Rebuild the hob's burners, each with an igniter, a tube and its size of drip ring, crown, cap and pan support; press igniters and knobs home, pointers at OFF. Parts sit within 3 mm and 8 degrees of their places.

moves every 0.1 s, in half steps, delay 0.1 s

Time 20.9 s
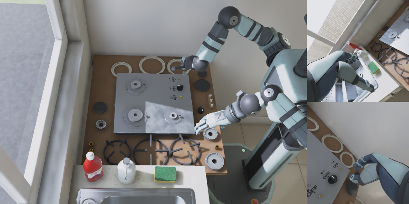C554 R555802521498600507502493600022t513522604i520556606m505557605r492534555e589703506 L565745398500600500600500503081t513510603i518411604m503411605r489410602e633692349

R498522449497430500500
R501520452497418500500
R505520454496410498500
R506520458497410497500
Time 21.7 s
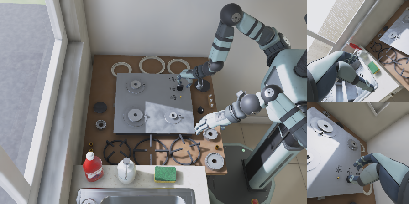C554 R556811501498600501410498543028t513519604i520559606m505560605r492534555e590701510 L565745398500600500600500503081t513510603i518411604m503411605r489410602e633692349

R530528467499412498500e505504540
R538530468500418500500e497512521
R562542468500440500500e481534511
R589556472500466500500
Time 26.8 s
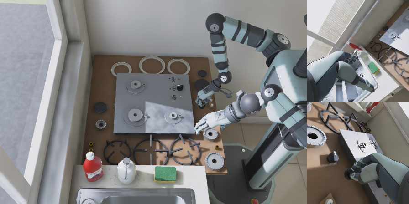C554 R583835492500600500406499466007t512527604i520546605m505548605r492535548e584726527 L565745398500600500600500503081t513510603i518411604m503411605r489410602e633693349

R403460543502502499500
R406478556502520499500
R423488563500544500500
R447494558499566498500
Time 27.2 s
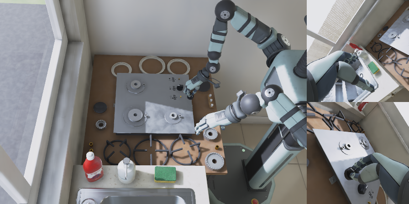C554 R564825500500600500404500472007t512527604i520546605m505548605r492535547e589710526 L566745398500600500600500503081t513510603i518411604m503411605r489410602e633693349

R465494551500578500500e487494454
R478492548501584502500e483502446
R486494546501584502500e483510443
R492498546502586499500
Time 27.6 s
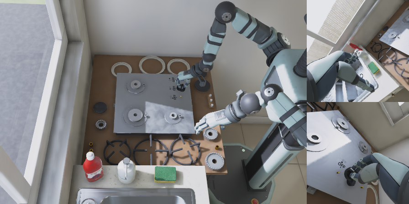C554 R555824512500600499403500524007t512527604i520546605m505548605r492536547e588708518 L565745398500600500600500503081t513510603i518411604m503411605r489410602e633692349

R496498548500586500500
R499496551500586500500
R503498553500586500500
R505498556502584499500
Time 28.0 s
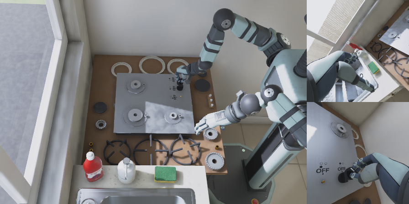C554 R553823522500600499436500577007t512527604i520546605m505548605r492536547e585710511 L565745398500600500600500503081t513510603i518411604m503411605r489410602e633692349

R511500559502580499500
R511504556500564500500
R512508548500542500500
R509510529500520500500
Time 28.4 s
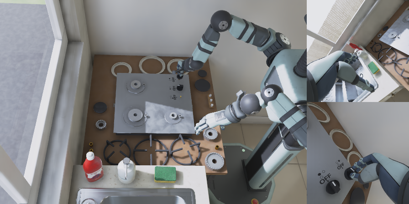C554 R554823534500600500488500599007t512527604i520546605m505548605r492536547e584715514 L565745398500600500600500503081t513510603i518411604m503411605r489410602e633692349

R506510510
R503508500
R502504499
hold
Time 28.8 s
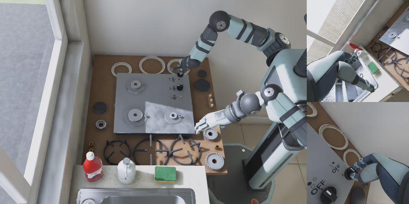C554 R555825538500600500497500600007t512527604i520546605m505548605r492536547e583717516 L565745398500600500600500503081t513510603i518411604m503411605r489410602e633692349

hold
hold
R500508500503512500500
R499516498507522499500
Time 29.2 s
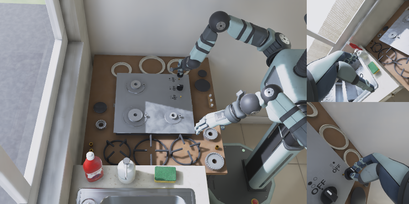C554 R555826538500600500497500600007t512527604i520546605m505548605r492536547e583717516 L565745398500600500600500503081t513510603i518411604m503411605r489410602e633692349

R500524500507518499500
R500526500503510500500
R503522500
R503514500501502502500
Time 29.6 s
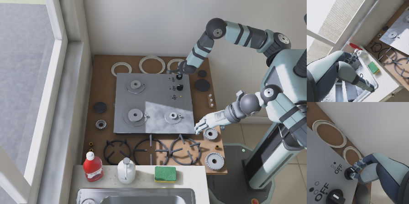C554 R555831537500600504509496600007t512527604i520546605m505548605r492536547e581724513 L565745398500600500600500503081t513510603i518411604m503411605r489410602e633692349

hold
R501500502
hold
hold
hold
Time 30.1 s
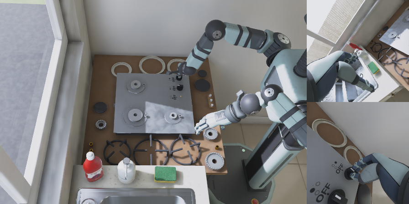C554 R555832537500600504509496599007t512527604i520546605m505548605r492536547e580726512 L565745398500600500600500503081t513510603i518411604m503411605r489410602e633692349

R504500502
R504502505
R504502505m500494497r500501500
R504502505
R505504503
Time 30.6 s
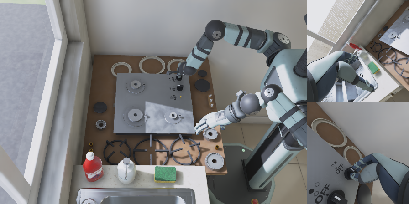C554 R555833538499600504509496599007t512527604i520546605m505548605r492536547e580727512 L565745398500600500600500503081t513510603i518411604m503411605r489410602e633692349

R505506503
R504508502
R500508500
R500504500
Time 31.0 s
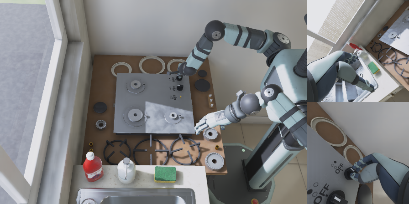C554 R555834538500600504509496599007t512527604i520546605m505548605r492536547e580728513 L565745398500600500600500503081t513510603i518411604m503411605r489410602e633692349

hold
R503500500
hold
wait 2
R503502500t503518493i497490495m500493497
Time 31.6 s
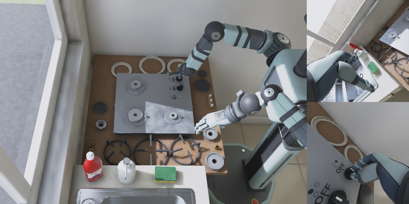C554 R555835538500600504509496599007t512527604i520546605m505548605r492536547e580729512 L565745398500600500600500503081t513510603i518411604m503411605r489410602e633692349

R502512499i497489495
R502520499
R503524497499500498500
R502526496
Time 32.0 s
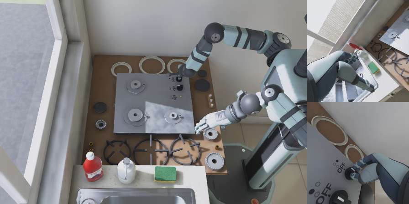C554 R555836538499600505509495599007t512528604i519546605m506548605r492536547e580730512 L566745398499600500600501503081t513510603i518411604m503411605r489410602e633692349

R502526496i499491497m499491496
hold
R503526497
hold
R502528496
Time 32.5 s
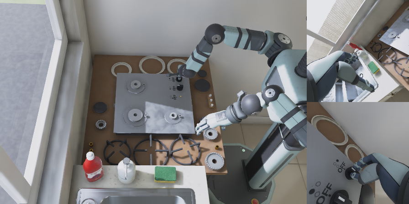C554 R555837538499600505510495599007t512528603i520547605m505548605r492536547e580731512 L566745397499600500600501503081t513510603i518411604m503411605r489410602e633692349

hold
hold
R502518496t501509497i499495498m500495498
R502508496t499500500i500499500m500499500
R502506496t500499500i500501500m500501500
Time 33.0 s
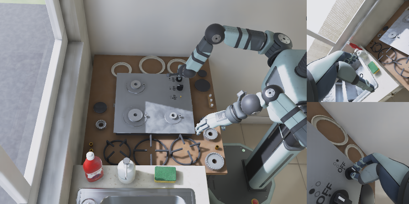C554 R555837538500600505509495599007t512528603i520547605m506548605r492536547e580731512 L566745398500600500600500503081t513510603i518411604m503411605r489410602e632692349

hold
R503504497t501499500i500502500m500501500
R503500497m500501500
R503490497t500494500i500506500m500505500
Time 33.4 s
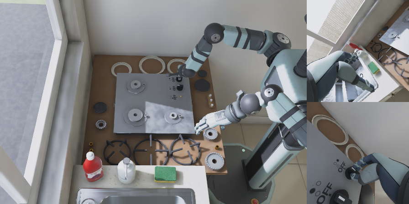C554 R555837538500600504509496599011t512527603i520549605m506550605r492536547e580730512 L566745398500600500600500503081t513510603i518411604m503411605r489410602e633692349

R502478499t500494501i500509500m500507500r500499504
R503470500t500495501i500509499m500507499
R504468502t501499501i500504500m500503500r500499504
R503480500r500499504
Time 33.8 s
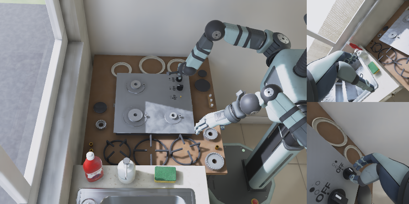C554 R555832537500600504509496600024t512521604i520558605m506557605r492535550e580727512 L565745398500600500600500503081t513510603i518411604m503411605r489410602e633692349

Rr500499504
R501500502i500499500m500499500r500499504
hold
hold
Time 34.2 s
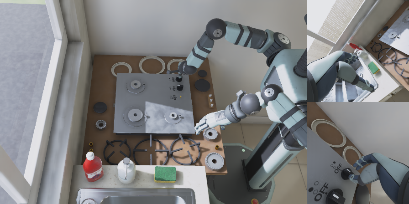C554 R555831537500600504509496599023t513522604i520557605m506557605r492534554e581725513 L565745398500600500600500503081t513510603i518411604m503411605r489410602e633692349

Rt500497501i500504501m499497498
Rt500487502i498515502m499486488
Rt500476501i497526501m499480474
Rt500472498i496527498m500483463
Rt500478497i494518496m501493470
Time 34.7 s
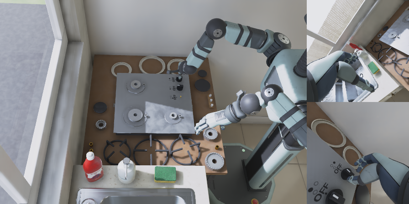C554 R555831537500600504509496599034t512511606i518571608m504544594r492534555e581725513 L566745398500600500600500503081t513510603i518411604m503411605r489410602e633692349

Rm501498484
hold
Rm500500497
R503498500t500501500i500498500m500501498
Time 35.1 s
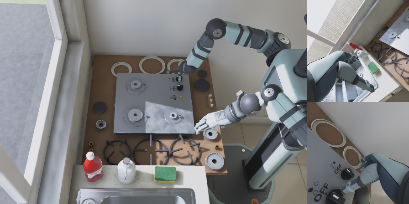C554 R555831537500600504509496599059t512490603i513586605m505536565r492534555e581725513 L565745398500600500600500503081t513510603i518411604m503411605r489410602e633692349

R503488500t500505501i500494500
R504478499t500508501i500492500
R522478492500504500500t500510501i500490500
R543484482500510500500t500511501i500490500
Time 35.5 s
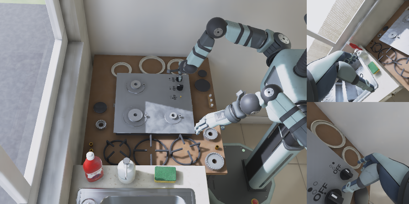C554 R555829537500600504509496599052t513494604i513580606m505537563r492534555e581723513 L565745398500600500600500503081t513510603i518411604m503411605r489410602e633692349

R569492470498520501500t500511500i500489500
R588496462498532501500t500512500i500489500
R600498457497540500500t500510500i500489500
R605498453497546500500t500510500i500495500
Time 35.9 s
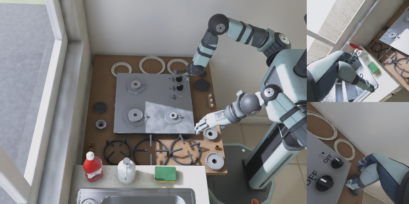C554 R569827531500600503524497597033t513507605i513567605m505537563r492534555e582719514 L565745398500600500600500503081t513510603i518411604m503411605r489410602e633692349

R607500453497548500500t500509500i500495500
R604506456497546500500t500499500
R590524460497542500500t501505499i501489498m500500498r500500499
R571544469500534500500t500501500i500498500m500500499r500500501
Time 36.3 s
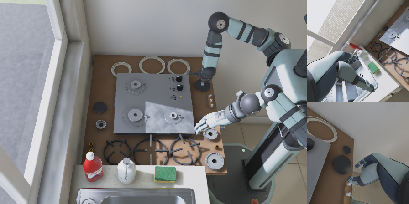C554 R591827521500600501554499584020t513516605i513560606m505537563r492534555e583720518 L565745398500600500600500503081t513510603i518411604m503411605r489410602e633692349

R543550482500522500500t500505500m500500501
R520546493t500506499i500497499m500500501r500499500
R507532499498504501500t500502500i500502500
R503518500
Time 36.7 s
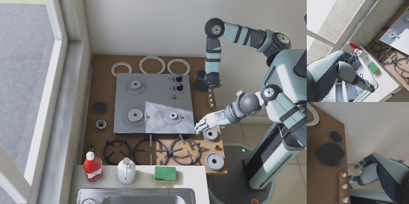C554 R601837517500600501568500573015t513519604i513557605m505537562r492534556e581730518 L565745398500600500600500503081t513510603i518411604m503411605r489410602e633692349

R501508502
R501504502r500500501
hold
hold
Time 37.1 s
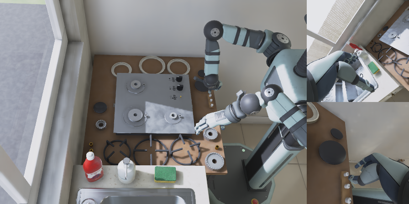C554 R601839517499600500569500573015t513520604i513558605m505537562r492533555e580732518 L566745398500600500600500503081t513510603i518411604m503411605r489410602e633692349

hold
R500508497499500498500
R498518494
R499528496
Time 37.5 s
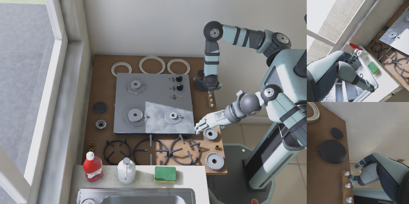C554 R601841516500600500569500573016t513520605i513559605m505537562r492533556e580733517 L565745398500600500600500503081t513510603i518411604m503411605r489410602e633692349

R499534498
R500534500
R503526500
R504514502
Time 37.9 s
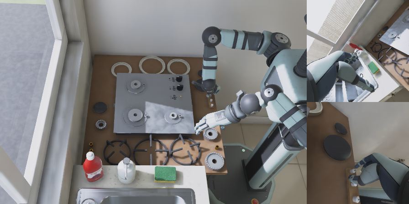C554 R600848516500600500569500573016t513520605i513559605m505537562r492533556e579739515 L565745398500600500600500503081t513510603i518411604m503411605r489410602e633692349

hold
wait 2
Rt500504500i499497500
Rt500505500i500496500
Rt500505500i500496500
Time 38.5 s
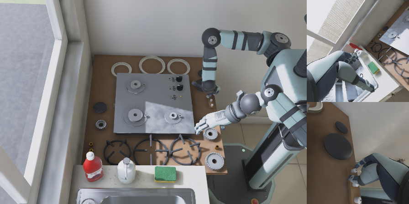C554 R600849516500600500569500573015t513520605i513558605m505537562r492533556e579740515 L565745398500600500600500503081t513510603i518411604m503411605r489410602e633692349

Rt500505500i500495500
Rt500504500i500495500
Rt500504500i500495500
Rt500504500i501495500
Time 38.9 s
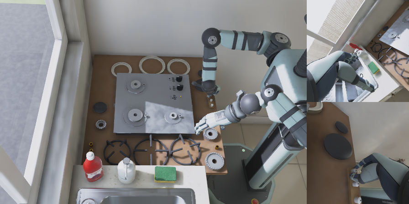C554 R600849516500600500569500573006t513526605i513553605m505537562r492533556e579740515 L565745398500600500600500503081t513510603i518411604m503411605r489410602e633692349

Rt500504500i501495500
Rt500501499i500498499
Rt500505498i500494498m500500499r500501499
Rt501509497i502490496m500500497r500500497
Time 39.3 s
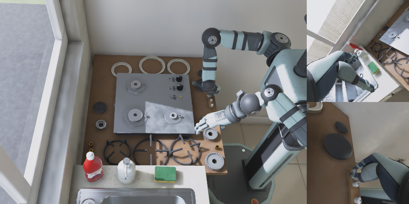C554 R600849516500600500569500573003t513528605i513550606m505537562r492533556e579740515 L565745398500600500600500503081t513510603i518411604m503411605r489410602e633692349

Rt501512496i502488496
Rt501511497m500500497r500500497
Rm500500497r500500498
Rr500500498
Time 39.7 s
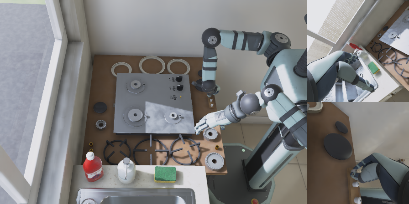C554 R600849516500600500569500573001t513530604i513549605m505537560r492533553e579740515 L565745398500600500600500503081t513510603i518411604m503411605r489410602e633692349

Rm500500497r500500498
hold
R500490500m500500497r500500498
R501470502
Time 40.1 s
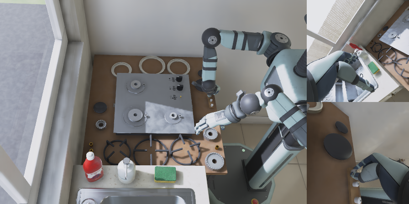C554 R600848516500600500569500573001t513530604i513550605m505537556r492534550e579740515 L565745398500600500600500503081t513510603i518411604m503411605r489410602e633692349

R498450501500490500500m500500498r500501498
R491436502500472500500
R476434499500450500500
R455442496500430500500m500501499r500501499e505444454
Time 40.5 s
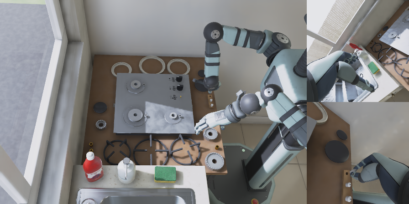C554 R598838516500600500558500582001t513530604i513549605m506537554r492535548e580732514 L565745398500600500600500503081t513510603i518411604m503411605r489410602e633692349

R439458494500418500500e507458447
R435474492500412500500e507472447
R436488489501414502500e505482456
R440494485500416503500
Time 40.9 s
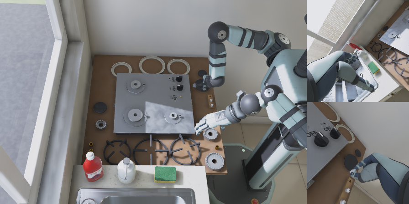C554 R585830514501600500501500600002t513530604i513549605m506538553r492535548e581722504 L565745398500600500600500503081t513510603i518411604m503411605r489410602e633692349

R442496481498412501500
R447494477498412501500
R448494473498414501500
R452496468498414501500
